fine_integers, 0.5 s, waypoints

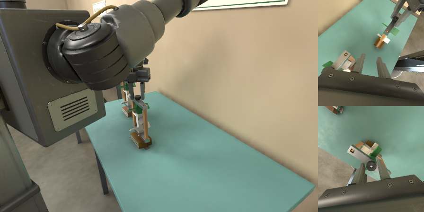R 380 -80 232, 1 0 -100, 39 -92 0, 35. L 467 114 255, -3 -64 -77, -100 4 0, 34. Base. Camera -171 -559 531, 75 50 -43, 55 -84 -2
38026,-8042,23155,30765,6325,123,3490,46669,11378,25518,17723,-18516,6459,3421,0,0,0

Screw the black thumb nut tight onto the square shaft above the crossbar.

38027,-7981,23117,21093,23324,90,3490,46660,11382,25516,17723,-18516,6460,3421,-12,0,0
